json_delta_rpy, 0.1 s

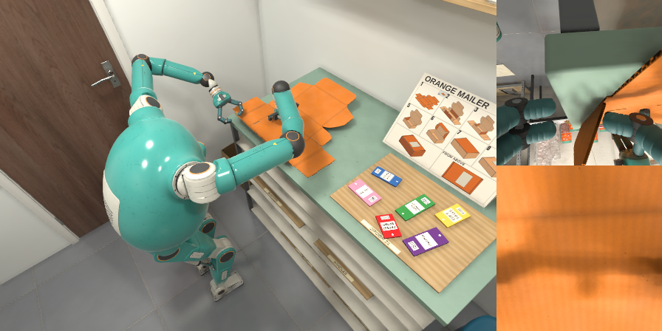R 556 -10 -4, 1 -1 -100, 0 -100 1, 126, tips 0 -102 125, 12 103 128, -12 103 128. L 430 199 14, 10 -78 -61, 99 0 15, 40, tips 0 29 130, 12 -28 130, -12 -28 130. Base. Camera -59 -838 979, 29 59 -75, 82 -56 -12

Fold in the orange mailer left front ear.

{"left": {"position": {"x": 3.3, "y": -3.5, "z": -0.3}}}
